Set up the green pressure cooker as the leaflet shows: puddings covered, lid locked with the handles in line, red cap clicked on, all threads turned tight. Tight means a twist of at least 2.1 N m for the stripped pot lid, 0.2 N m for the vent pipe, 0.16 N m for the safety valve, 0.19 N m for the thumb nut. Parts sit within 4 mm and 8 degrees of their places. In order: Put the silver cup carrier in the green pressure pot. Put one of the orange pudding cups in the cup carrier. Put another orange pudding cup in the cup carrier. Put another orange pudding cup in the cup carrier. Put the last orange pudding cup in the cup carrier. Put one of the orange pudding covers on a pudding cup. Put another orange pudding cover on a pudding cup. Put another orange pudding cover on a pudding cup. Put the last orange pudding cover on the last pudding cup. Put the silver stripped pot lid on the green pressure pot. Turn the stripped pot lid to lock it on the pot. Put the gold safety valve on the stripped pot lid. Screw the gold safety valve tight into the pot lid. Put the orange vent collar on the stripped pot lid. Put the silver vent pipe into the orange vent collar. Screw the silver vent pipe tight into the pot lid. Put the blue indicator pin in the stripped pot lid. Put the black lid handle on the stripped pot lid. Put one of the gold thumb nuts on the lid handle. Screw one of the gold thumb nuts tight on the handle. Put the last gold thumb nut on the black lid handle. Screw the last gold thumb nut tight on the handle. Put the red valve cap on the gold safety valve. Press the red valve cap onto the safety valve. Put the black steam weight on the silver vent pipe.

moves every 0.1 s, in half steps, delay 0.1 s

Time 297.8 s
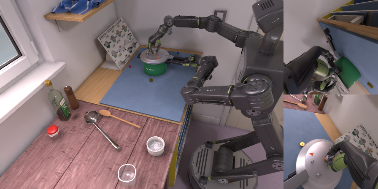C542 R510676556500600500400500494018t515531624i523564625m506564625r490540564l479539558e609635558 L561692530411530533459473413024t515473624i525436626m507433625r490457556l478458551e553674432

R501496498500584500500t501513496i499493498m500492497r500500497l501501498
R501496498500590500500t501515495i499492497m500490496l500500498
R501496498500600500500t501512496i499494498m500492497r500500497l500500498
R503496499500606500500t500509498i499496499m500494498l500500498
R503496499502612501500r500501497l500501498e425486440
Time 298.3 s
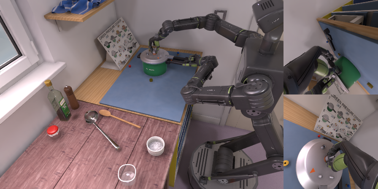C542 R510676555500600500430500572019t515530624i524563625m506564625r490540560l479540554e605630555 L561692530411530533459473413024t515473624i525436626m507433625r490457556l478458551e553674432

R503496499502612501500l500501498
R504494500501604498500l500501498
R504496500501594498500m500495498r500501499
R506496496500570500500t500510497i500498499l500501499
R506496496500532500500t501509498m500496499r499501499
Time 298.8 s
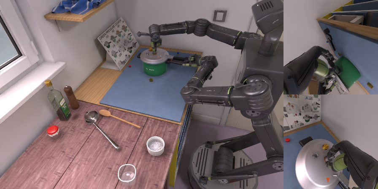C542 R509676555500600500518500598019t515529624i523563625m507564625r490541557l478541552e584629536 L561692530411530533458473413024t515473624i525436626m507433625r490457556l478458551e553674433

Rr499501499
Rt500510497i499496499m499495498 Lt499489497i499503499m499509497
Rt500512497m499494498r500502499 Lt499491498i499502500m499508498
Rt500506499i499498500m500497499r500501500
R501496498500496500500t500499500i501500500m501500500r500499500
R501496498500494500500t500498500i500502500m501503500 Lt500490497i499502499m500508497
